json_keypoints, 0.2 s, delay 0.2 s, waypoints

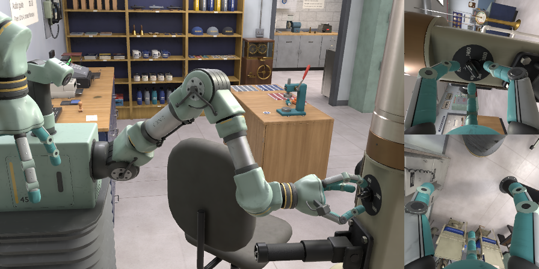R 446 82 1249, 0 0 -100, 0 100 0, 142, tips 0 -82 147, 71 41 147, -71 41 147. L 346 780 1129, 2 100 0, 63 -1 -78, 52, tips 0 34 147, 29 -17 147, -29 -17 147. Camera 1103 325 1565, -93 11 -35, 11 99 2
{"right": {"points": [446.2, 82.4, 1368.8, 445.7, 1.2, 1248.9, 445.9, 163.3, 1248.7], "thumb": [0.0, -81.8, 146.7], "index": [70.7, 40.8, 146.7], "middle": [-70.7, 40.8, 146.7]}, "left": {"points": [342.8, 659.6, 1128.8, 368.0, 779.2, 1101.1, 323.0, 780.1, 1157.0], "thumb": [0.0, 34.1, 146.8], "index": [29.3, -17.0, 146.7], "middle": [-29.3, -16.5, 146.6]}}

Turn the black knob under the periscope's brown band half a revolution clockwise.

{"right": {"points": [446.0, 81.7, 1368.7, 445.7, 0.7, 1248.7, 445.9, 162.8, 1248.7]}, "left": {"points": [342.0, 613.3, 1129.5, 374.8, 732.7, 1092.4, 314.3, 734.0, 1166.6], "thumb": [0.0, 47.7, 146.9], "index": [41.7, -24.1, 146.7], "middle": [-41.7, -24.3, 146.7]}}
